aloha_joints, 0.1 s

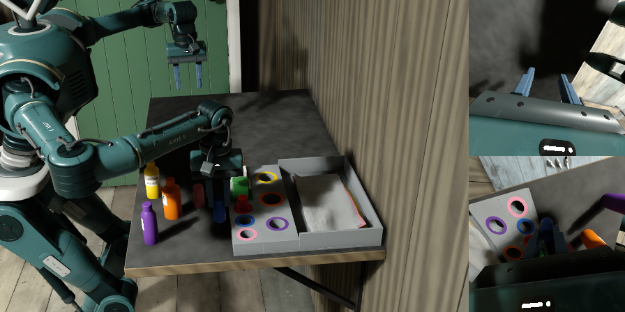R joints 81 66 -80 100 86 -93 -54, 453 -353 917, 0 0 -100, -100 4 0, 24. L joints 92 38 -77 111 -84 102 -14, 407 128 1005, 0 0 -100, -100 -4 0, 49. Torso joints 359. Base. Camera 405 -1355 1608, 7 86 -50, 99 -10 -3
[1.601, 0.661, -1.346, 1.938, -1.462, 1.784, -0.237, 0.44, 1.408, 1.148, -1.393, 1.752, 1.508, -1.615, -0.935, 0.22, 0.359, 0.000, 0.000, 0.000]

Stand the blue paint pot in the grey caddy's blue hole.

[1.601, 0.661, -1.346, 1.938, -1.462, 1.785, -0.237, 0.44, 1.428, 1.097, -1.383, 1.672, 1.509, -1.642, -0.965, 0.18, 0.359, 0.000, 0.000, 0.000]
